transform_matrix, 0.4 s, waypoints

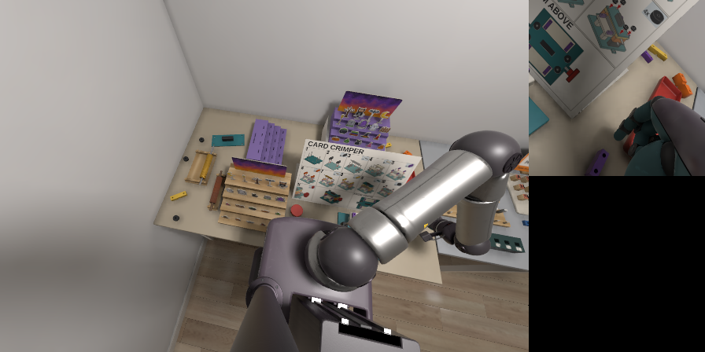R 302 -389 50, 0 0 -100, 97 26 0, 30, tips 15 15 124, 15 78 126, 6 43 74, -10 40 66, -21 39 59. Base. Camera 2 163 880, 42 8 -90, 19 -98 0
matrix: -0.258 0.966 0.001 0.302 0.966 0.258 0.003 -0.389 0.003 0.002 -1.000 0.050; gripper: 0.030; thumb: 0.015 0.015 0.124; index: 0.015 0.078 0.126; middle: 0.006 0.043 0.074; ring: -0.010 0.040 0.066; little: -0.021 0.039 0.059
base: 0.000 0.000 0.000

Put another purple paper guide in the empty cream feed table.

matrix: -0.266 0.964 0.002 0.302 0.964 0.266 0.003 -0.390 0.002 0.002 -1.000 0.016; gripper: 0.031; middle: 0.006 0.044 0.074; ring: -0.010 0.040 0.065; little: -0.022 0.039 0.059
